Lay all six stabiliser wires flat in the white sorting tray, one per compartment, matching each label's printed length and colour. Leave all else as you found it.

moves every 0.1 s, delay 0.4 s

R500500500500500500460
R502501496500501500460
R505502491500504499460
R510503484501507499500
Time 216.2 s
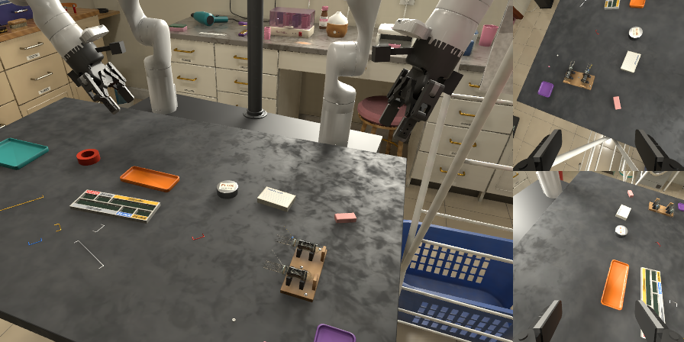C534 R426592456556582487495488401085e397484530 L565576395463592484505519598086e568476477

R514504476501510499500
R518506468501513498460
R520507463501516498460
R522508460502518499460
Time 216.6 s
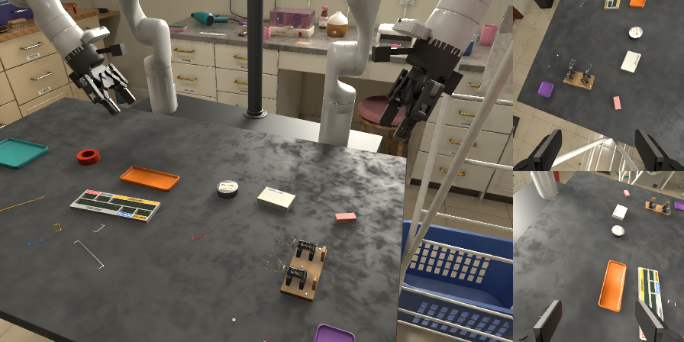C534 R427593453556582485491488401084e397485529 L565576395463592484505519598086e568476477

R523509460502518500463
R523510459501518500500
R523511459501518500500
R523511460502517501500e533511481
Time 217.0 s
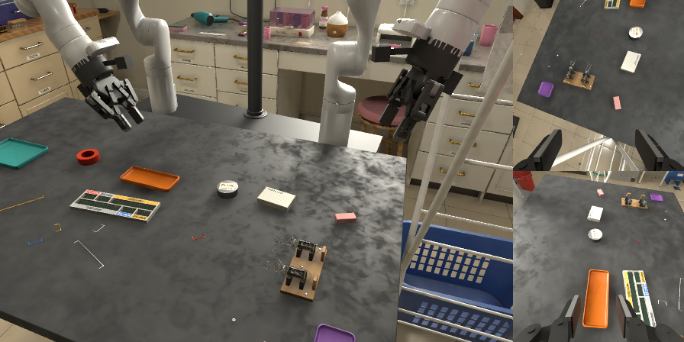C534 R436596438554581476470492405041e400487524 L565576395464592484505519598086e568476477

R521511463502516501500e537512481
R520511465502515501500
R518512466502515502500
R518512467503515502500
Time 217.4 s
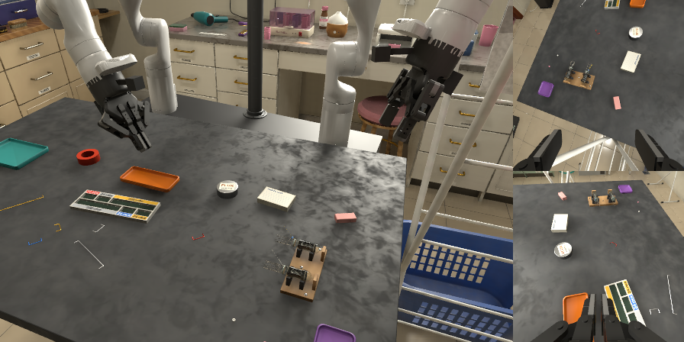C534 R446601421547582466446495416006e409491515 L565576395464592484505519598086e568476477

R519515466503515502500e545524481
R519518463503515503500e556534480
R522522464504515503500e559543479
R520523466504515502500e553549479
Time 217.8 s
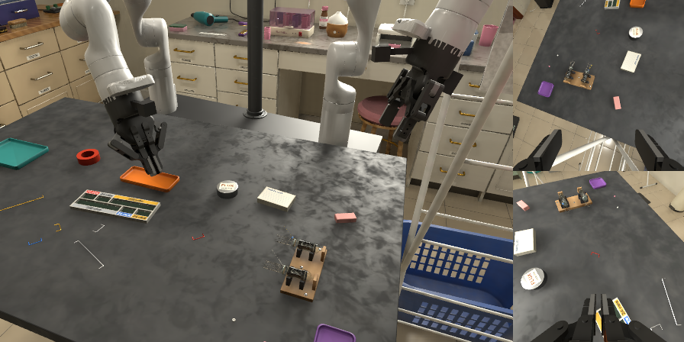C534 R454606406537584461429498430006e424498506 L565576395464592484505519598086e568476477

R517526472503512502500e539548481
R513527480502508502500e523539484
R508523487501505501500
R502517493500503500500
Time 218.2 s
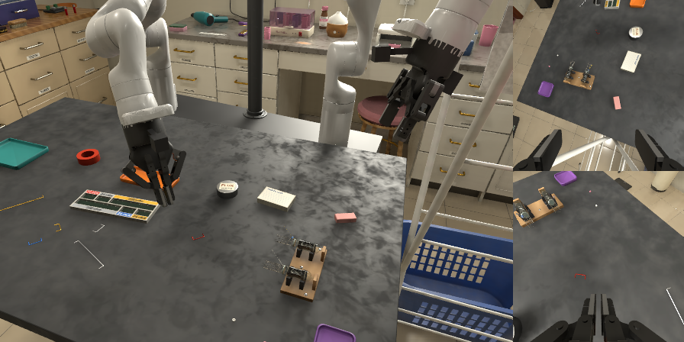C534 R463614390525588459415500448006e445513497 L565576395464592484505519598086e568476477

R499509497
R499503499
R499501501500500500500
R500500501
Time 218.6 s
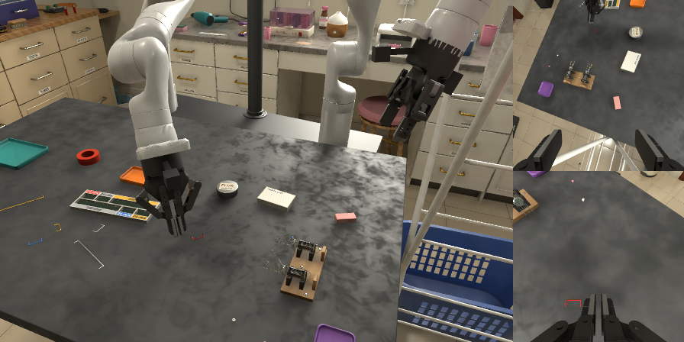C534 R468625382519590461409500458006e457530490 L565576395464592484505519598086e568476477

R500499500
R503500501
R508502504
R513505507500499500500
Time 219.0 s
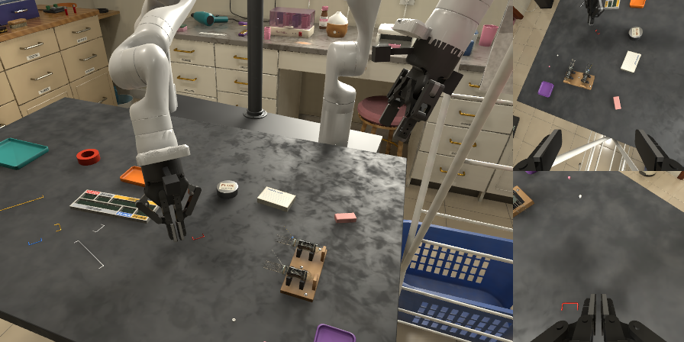C534 R468626382518590460409500458006e457532489 L565576395463592484505519598086e568476477

R515506508
R511506506
R508505504500499500500
R503504502
R500505500
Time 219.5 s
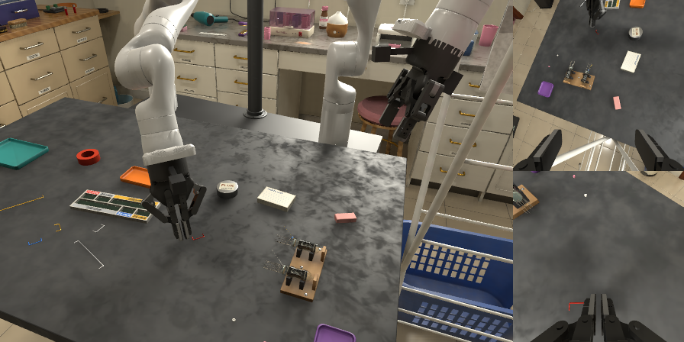C534 R471627384519590460409500457006e459531490 L565576395463592484505519598086e568476477

R500504500
R500503500
hold
hold
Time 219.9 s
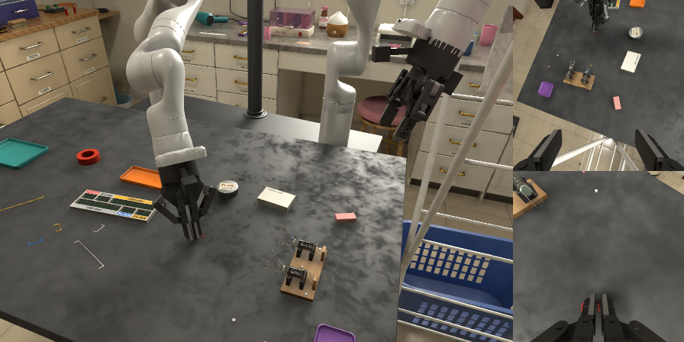C534 R474629386519590460410500457006e461531491 L565576395463592484505519598086e568476477

R501502498
R502502496500500500495
hold
hold
R499502499
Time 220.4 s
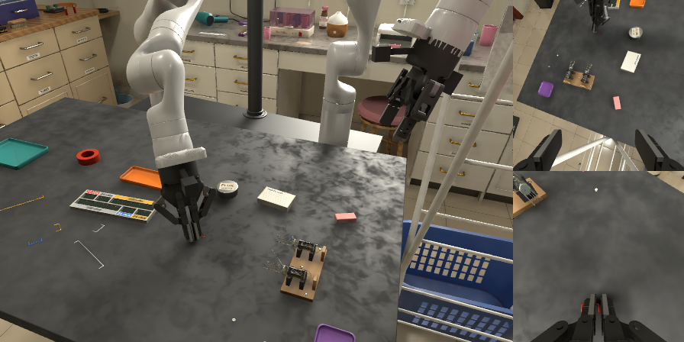C534 R474630385519590460410500457006e461531491 L565576395463592484505519598086e568476477

hold
hold
hold
hold
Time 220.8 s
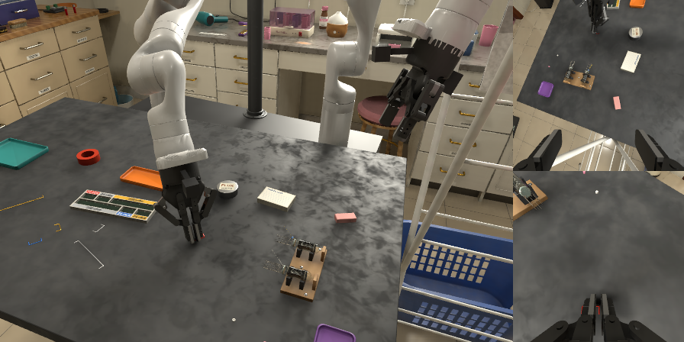C534 R475630384520590460410500456004e461532490 L565576395463592484505519598086e568476477

R496497500499500500508
R492492498497500499500
R485487495
R482486494500500500500
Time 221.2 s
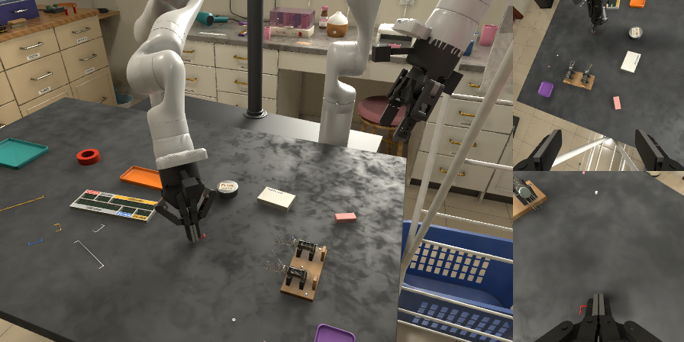C534 R475630384519590460410500457000e461532490 L565576395463592484505519598086e568476477

R486493496502500501500
R493501498503500501500
R498502499
hold
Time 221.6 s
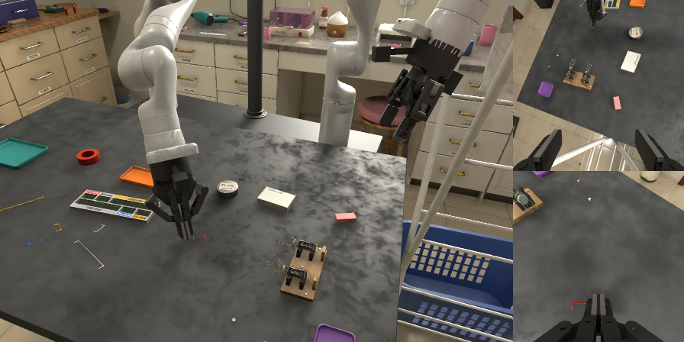C534 R470626383520588458410500457005e458529491 L565576395463592484505519598086e568476477

hold
R501500500
hold
hold
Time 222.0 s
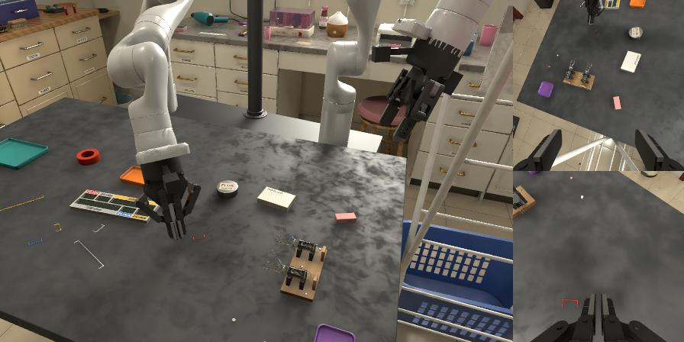C534 R467626382519590460410500457006e456531489 L565576395463592484505519598086e568476477

R506502502500501500500
R512505504500502500500
R518507506500502500500
R516508506500502501500
R511507505
R506505502e508504502
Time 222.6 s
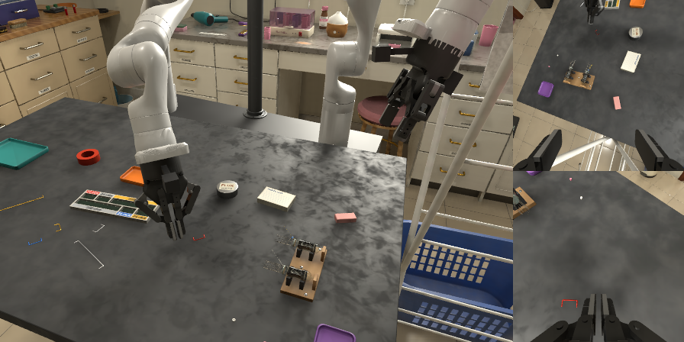C534 R468626382519590460410500457006e456531489 L565576395463592484505519598086e568476477

R501504500
R501504500
R502503499
R502502497
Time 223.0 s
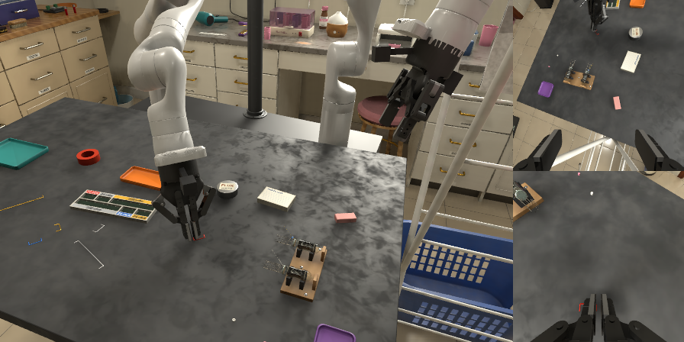C534 R475629385517590460409500459006e461532491 L565576395463592484505519598086e568476477

R501502497500500500494
hold
hold
hold
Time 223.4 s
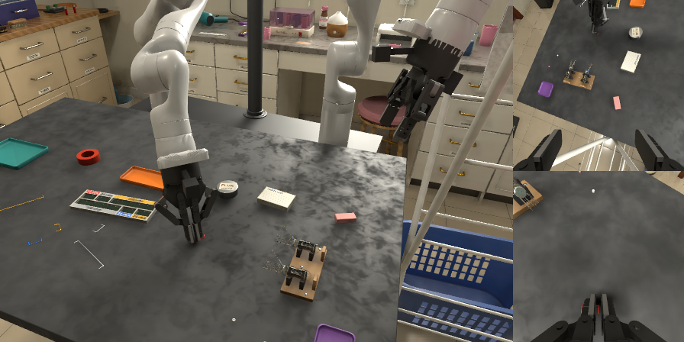C534 R475630385517590460409500460006e463533491 L565576395463592484505519598086e568476477

hold
hold
hold
hold
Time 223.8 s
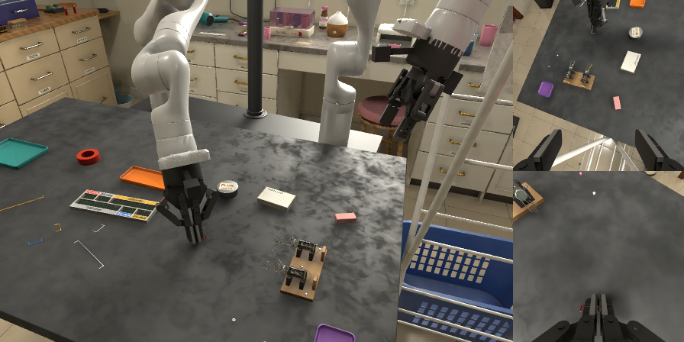C534 R476630384518590460409500459001e462534491 L565576395463592484505519598086e568476477

R499498500
R498493501500501500500
R491487504498504499500
R485484507495507498500
R477489512493509497500
R472493516492511497500e501470522
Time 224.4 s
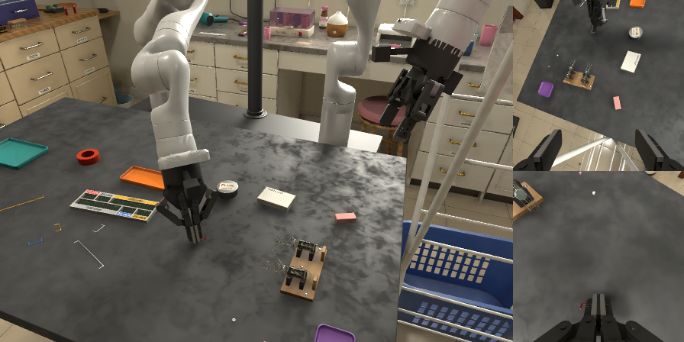C534 R475630384517590460408500460000e462534491 L565576395463592484505519598086e568476477

R467493518492512498500e500472522
R466494518492512499500e493473519
R468497517493511499500e487476514
R477499512495508500500e487484508
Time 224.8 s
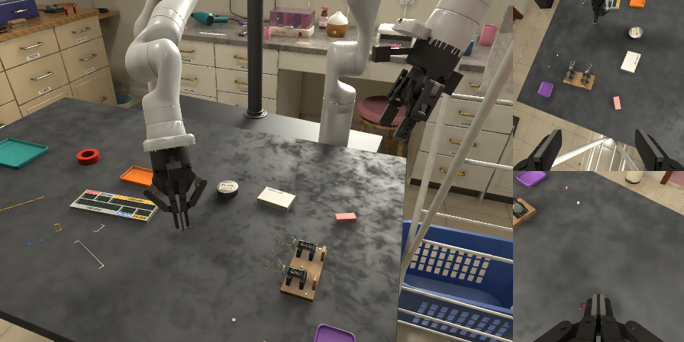C534 R467624388516586451405500470000e462524497 L565576395463592484505519598086e568476477

R486499507497504500500e489489504
R490499506498503500500e491492503
R487500506498504500500
R489498505498503500500
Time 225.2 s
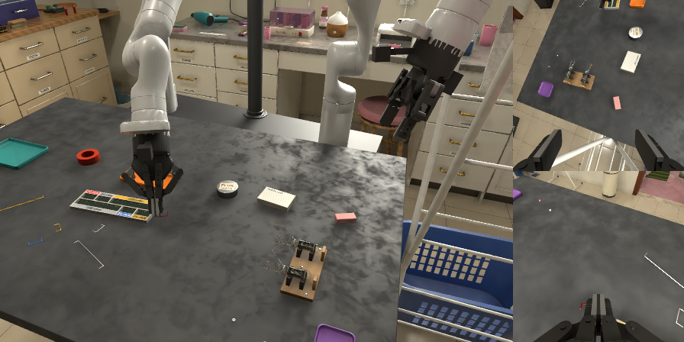C534 R453622395508579439401500487000e459512504 L565576395463592484505519598086e568476477

R490501506498503500500
R489501506497503499500
R487501507499503500500e450489494
R487500508499503500500e452492495
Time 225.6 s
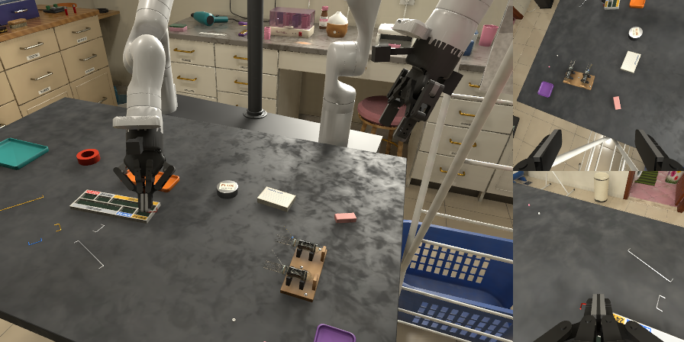C534 R448621398505577436400500492000e453507506 L565576395463592484505519598086e568476477

R490498506498503500500e458495496
R490498505498502499500e468498497
R490498505498502499500e476498499
R489500505498503500500e481500499
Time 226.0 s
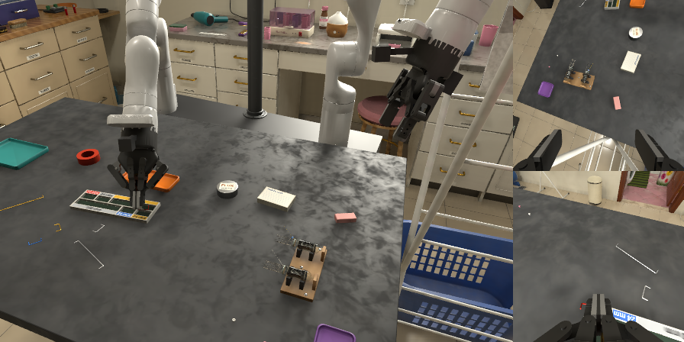C534 R444622400502575434400500497000e438503504 L565576395463592484505519598086e568476477

R489501505498502500500
R489500505498502500500
R481501510498504500500
R470501516497506500500
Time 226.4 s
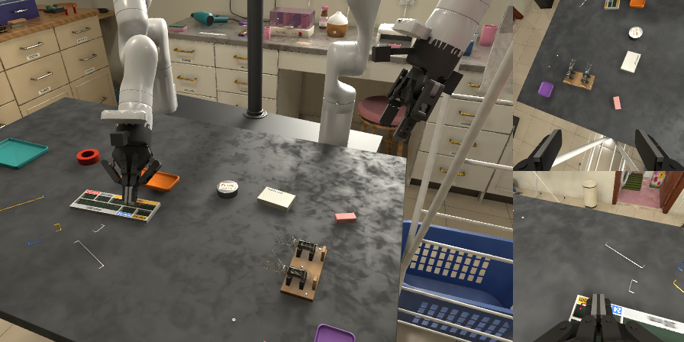C534 R438621403499573432400500501000e423501503 L565576395463592484505519598086e568476477

R459502521496507500500
R456502521496506500500
R461504520497504500500
R466506517498503500500e470503503
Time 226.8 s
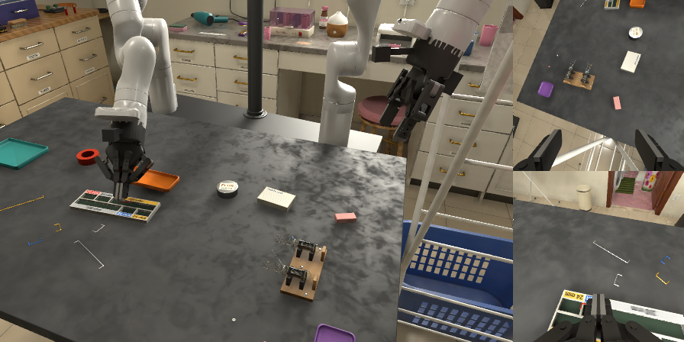C534 R431622407495571430400500506000e415501503 L565576395463592484505519598086e568476477

R475508513500502501500e477505501
R485508508500501501500e486505499
R493506504500501500500
R497504502
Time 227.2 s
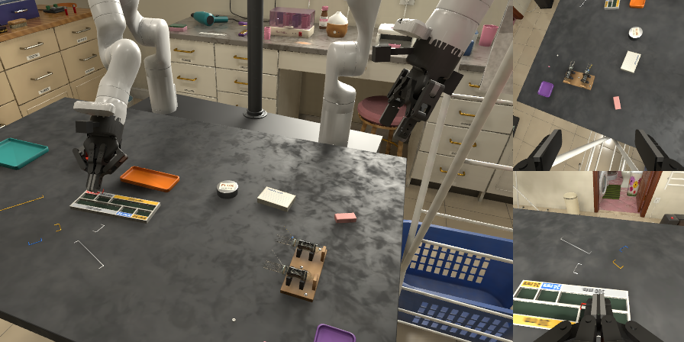C534 R413623416489567427401500515000e401500506 L565576395463592484505519598086e568476477

hold
hold
hold
R500502499
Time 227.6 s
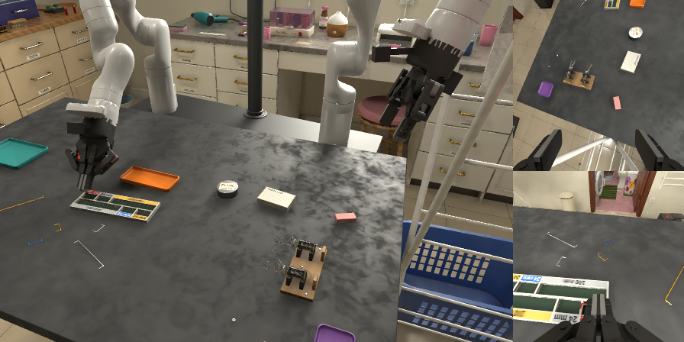C534 R407625419488567427401500516000e394502505 L565576395463592484505519598086e568476477

R499504499
R499506500
R499504500
R500504500
R500504500500500500510
R501503500
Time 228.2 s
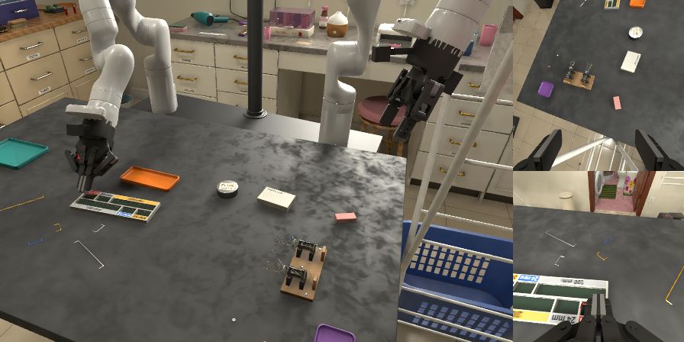C534 R407626419488567427401500516000e393503505 L565576395463592484505519598086e568476477

hold
R502500500
hold
R500500500500500500492
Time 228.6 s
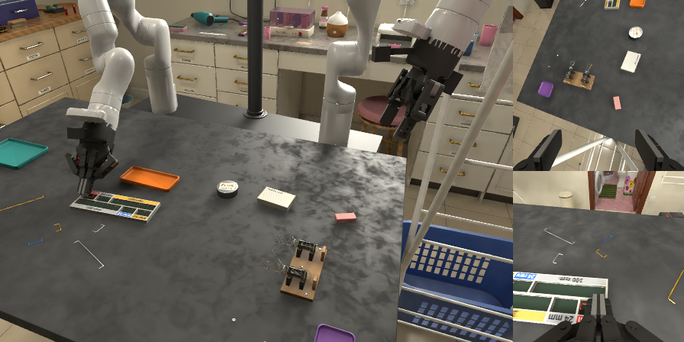C534 R407628419488567427401500516000e393504503 L565576395463592484505519598086e568476477

hold
hold
hold
hold
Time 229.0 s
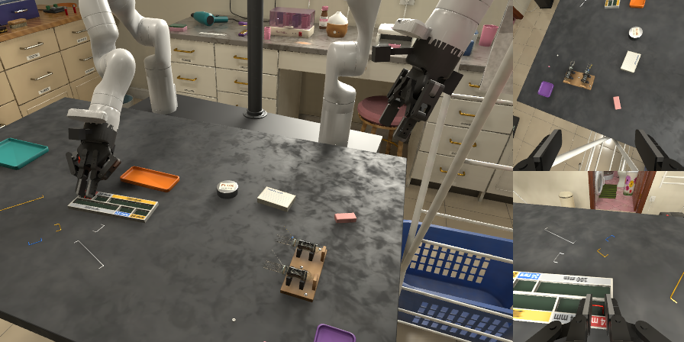C534 R408628419488567427401500516016e393505503 L565576395463592484505519598086e568476477

hold
hold
R500495500
R501489499500499500500
R505483495500497500500
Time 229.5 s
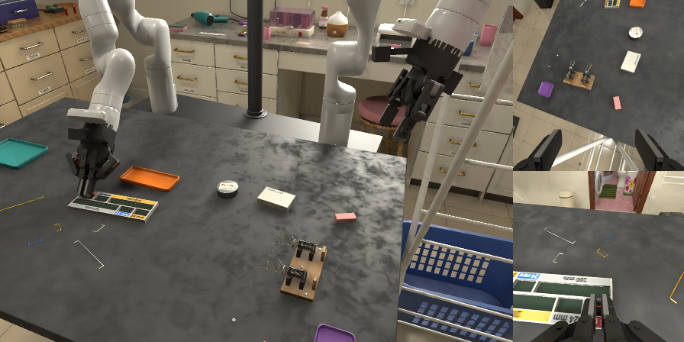C534 R407628419488567427401500516006e393505503 L565576395463592484505519598086e568476477

R509481492501494500500
R514484488503489500500
R516490486504484500500
R515496487505482500500
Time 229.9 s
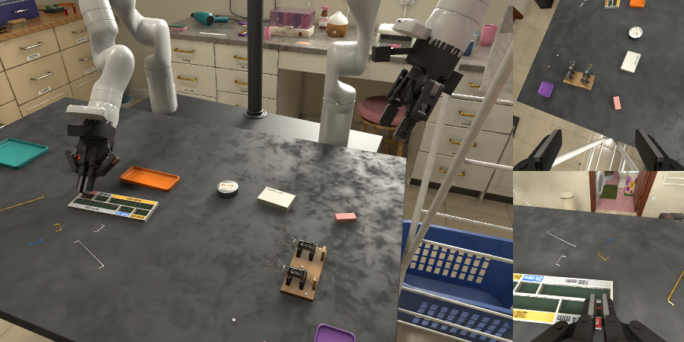C534 R408625418489567427401500515006e393503505 L565576395463592484505519598086e568476477

R513498489506481500500
R511499491506481500500
R508501492506481501500
R509502492506481501500
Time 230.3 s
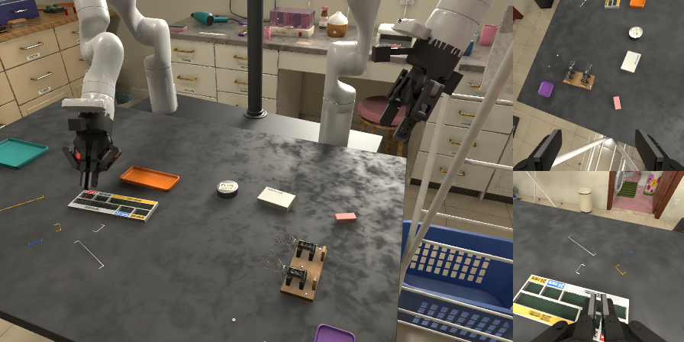C534 R414620413502570429400499497006e394498509 L565576395463592484505519598086e568476477

R510502492506481501500
R508502493506482502500
R507502493505482502500
R508504494505482503500
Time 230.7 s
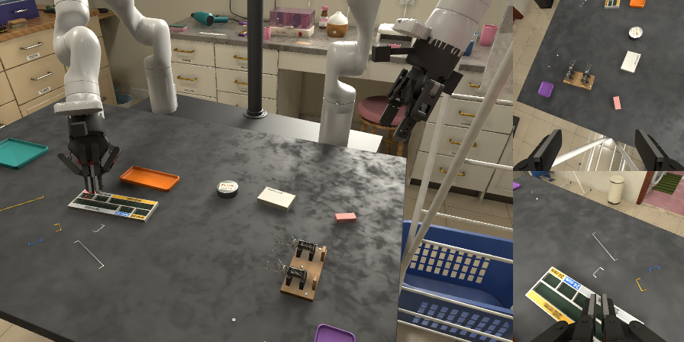C534 R419619409519576438405499469006e389500510 L565576395463592484505519598086e568476477

R506504494505482504500e503516483
R509503494505482504500
R507505494505482504500
R508506495505482504500
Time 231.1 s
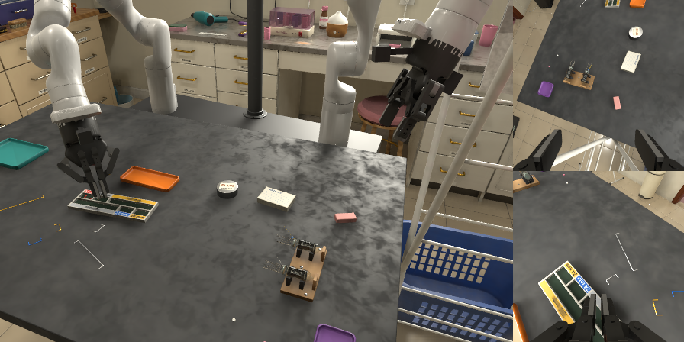C534 R423620406532582452417500444006e386505505 L565576395463592484505519598086e568476477

R507506495504482504500
R506506496503485504500
R504507496503489504500
R504507498502492503500
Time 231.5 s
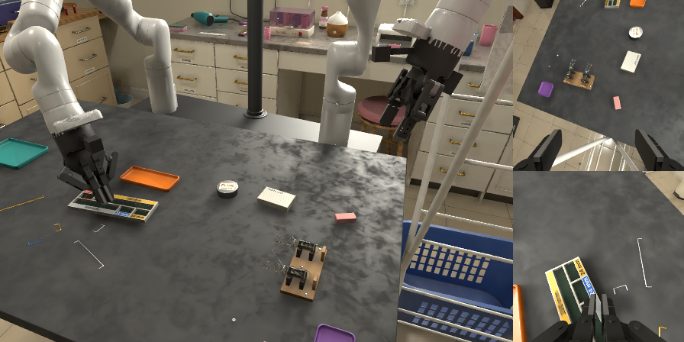C534 R426622404537587468436499423006e387512498 L565576395464592484505519598086e568476477

R502506499501495502500
hold
hold
R500500499
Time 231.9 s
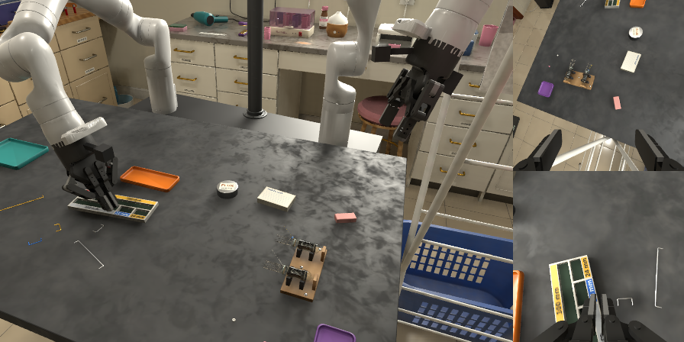C534 R428625402537591480453500412006e390521490 L565576395464592484505519598086e568476477

hold
hold
R498500496
R495500490
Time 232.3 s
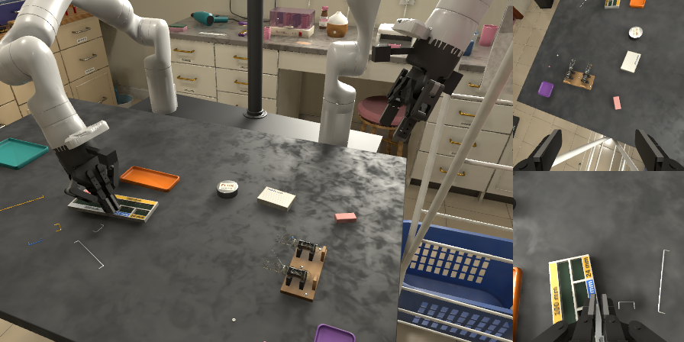C534 R429626402537591482456500410006e391523489 L565576395463592484505519598086e568476477

R493500486
R493501486
R496502490
R498503495
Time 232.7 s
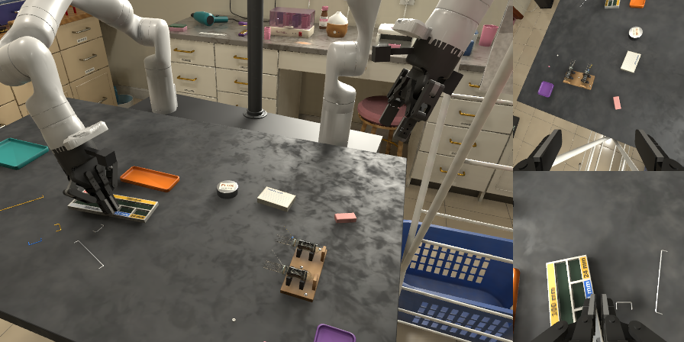C534 R428626400537591482456500410006e391524488 L565576395463592484505519598086e568476477

R500504498
R500504499
R500505500
R500507500
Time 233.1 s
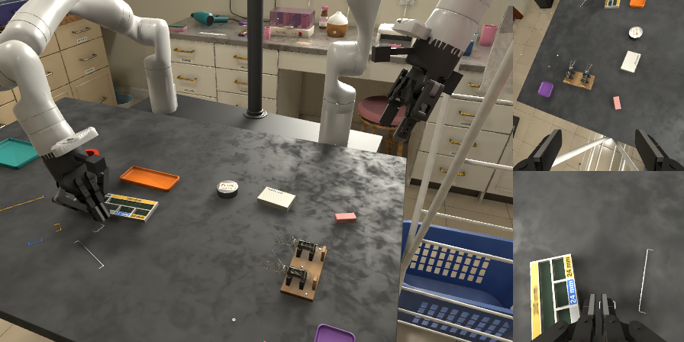C534 R425627395537591482456500410006e391529485 L565576395463592484505519598086e568476477

R500506500
R500504500
R502502499
R504501499
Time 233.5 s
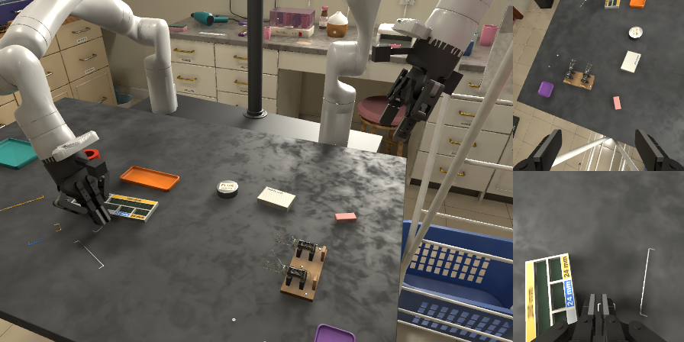C534 R425629395537591482456500410006e391531484 L565576395463592484505519598086e568476477

hold
R502502500
hold
R500502500500500500494
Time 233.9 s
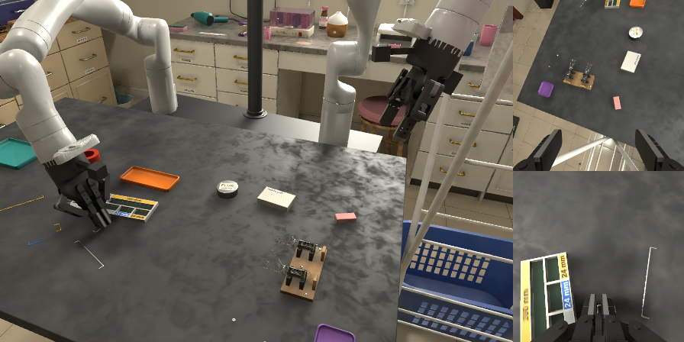C534 R426630395537591482456500410006e391532484 L565576395463592484505519598086e568476477

hold
hold
hold
hold
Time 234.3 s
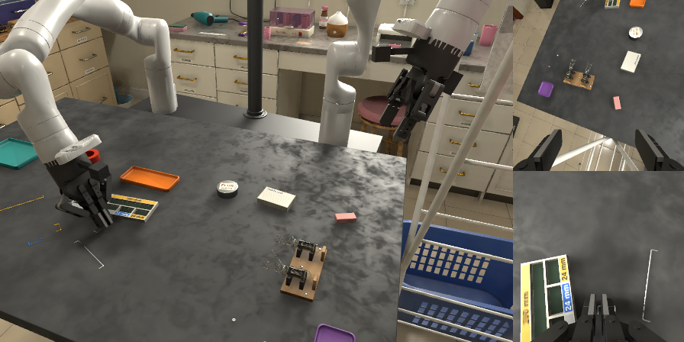C534 R426630395537591482456500410006e392532483 L565576395463592484505519598086e568476477

hold
hold
hold
R501497504499500498510
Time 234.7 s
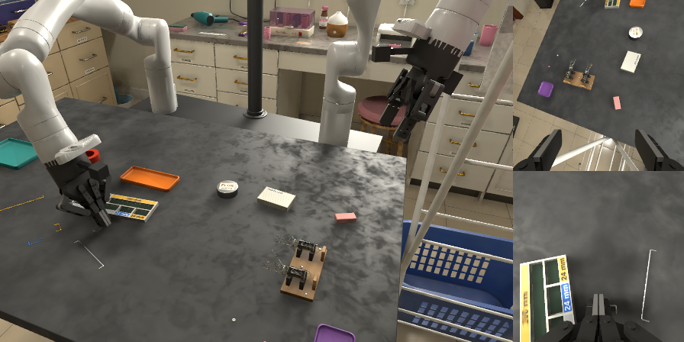C534 R426630394537591481456500410000e392531484 L565576395463592484505519598086e568476477

R503492508499500496508
R504487514499500498500
R505485518
R505492514501500502500
R502501508
R502502503501500501500
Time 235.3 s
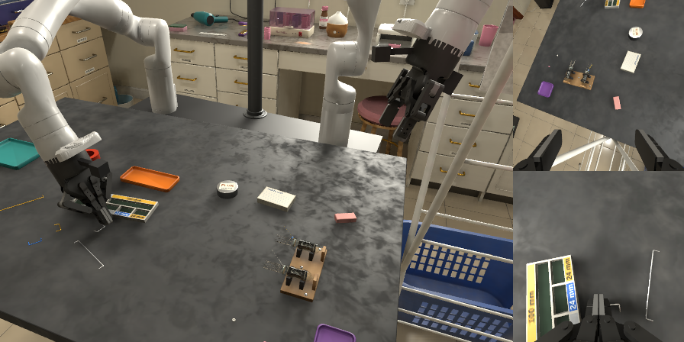C534 R427629396539590481456500410000e390530485 L565576395463592484505519598086e568476477

R500500500500500501500
hold
hold
hold
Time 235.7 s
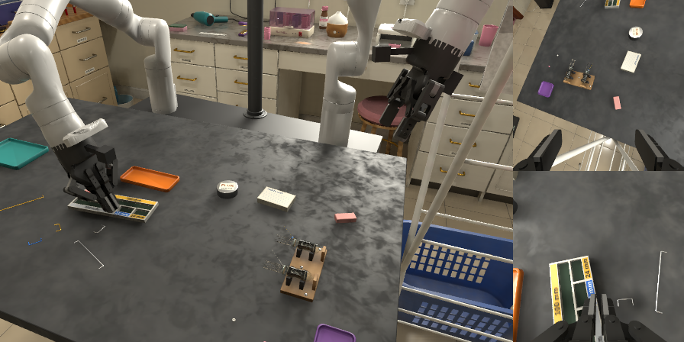C534 R429625402538591481456500410006e390522489 L565576395463592484505519598086e568476477

hold
R498500495500498500500
R495501489500497500500
R494503485501496500500
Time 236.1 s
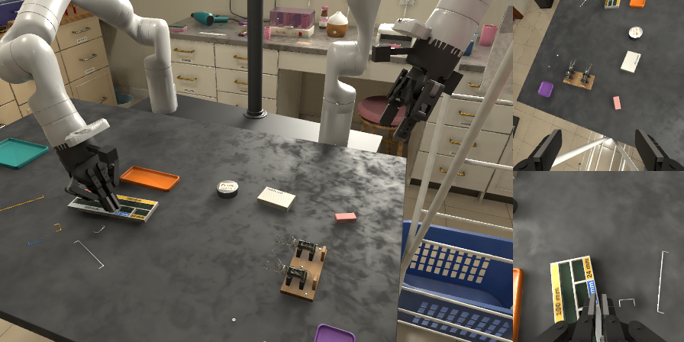C534 R429625402537591481456500410006e391522489 L565576395463592484505519598086e568476477

R495503484500496500500
R496503489500497500500
R498503494
R500504498
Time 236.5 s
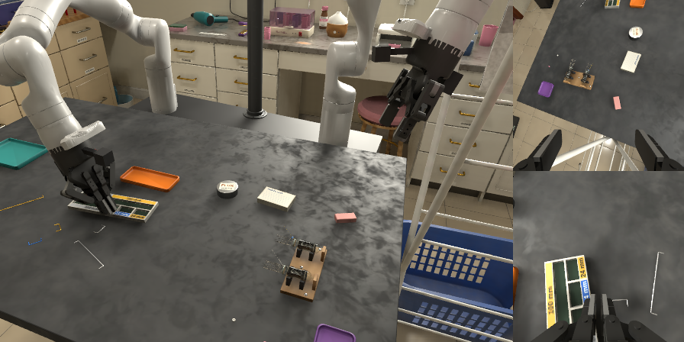C534 R427625399538591483459500409006e390525487 L565576395463592484505519598086e568476477

R501505499
R499505499
R499506500
R500506501
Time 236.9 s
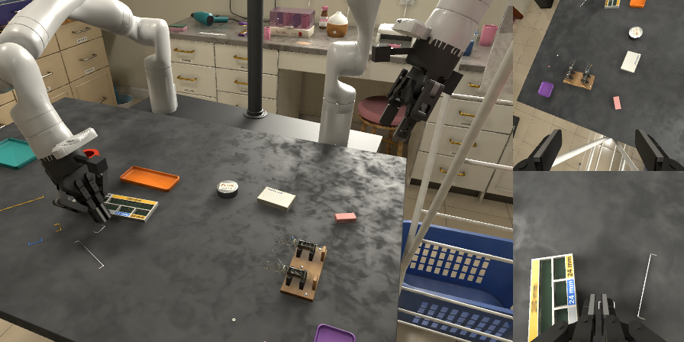C534 R426627395538591484462500408006e391533483 L565576395463592484505519598086e568476477

R501504500
R502503499
R504501498
hold
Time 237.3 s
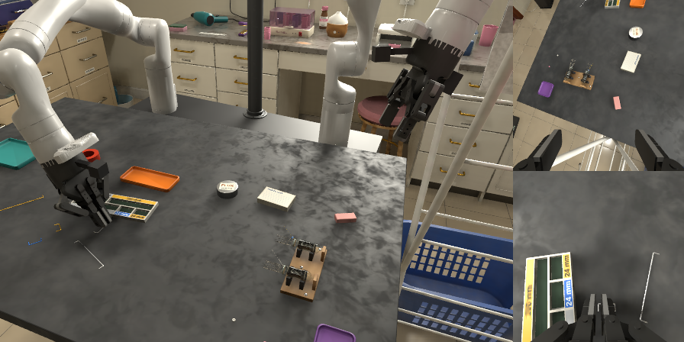C534 R426629395538591484462500408006e391534483 L565576395463592484505519598086e568476477

hold
hold
R500502501500500500494
hold
